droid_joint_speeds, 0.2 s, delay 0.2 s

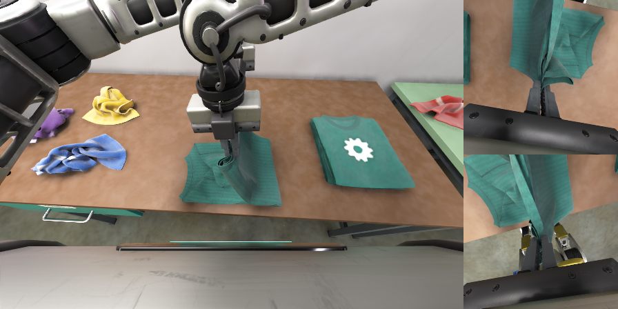R joints 114 10 -105 112 -63 78 -83, 291 0 1063, -12 -10 -99, -5 -99 11, 6. L joints 91 12 -84 75 -82 94 -120, 469 -6 1063, -12 -10 -99, 5 99 -11, 4. Torso joints 479. Base. Head 0 58. Camera 109 0 1337, 53 0 -85, 0 -100 0

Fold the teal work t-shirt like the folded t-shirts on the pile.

[-0.35, -0.58, -0.19, -0.61, -0.12, -0.03, -0.02, 1.00, -0.31, 0.40, -0.06, 0.14, -0.10, -0.24, -0.31, 1.00, 0.000, 0.000, 0.000, 0.00, 0.00, 0.00]
